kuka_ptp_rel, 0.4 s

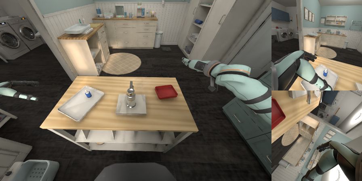R joints 34 69 -11 120 49 -52 -17, 586 -314 1100, 87 -39 -32, 43 90 9, 81, tips 13 -10 103, 18 89 104, 3 90 105. L joints -12 62 47 132 97 -78 95, 404 398 1087, 46 -62 -64, -81 -58 -2, 81, tips 13 10 103, 18 -89 104, 3 -89 105. Torso joints 230. Camera 151 -1 1353, 68 -1 -73, -1 -100 0

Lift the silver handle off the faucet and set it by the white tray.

R: PTP_REL {A1 -0.26, A2 -0.45, A3 -1.25, A4 -2.33, A5 21.01, A6 -14.99, A7 9.11}
L: PTP_REL {A1 0.00, A2 0.12, A3 0.14, A4 0.00, A5 0.12, A6 -0.04, A7 0.09}
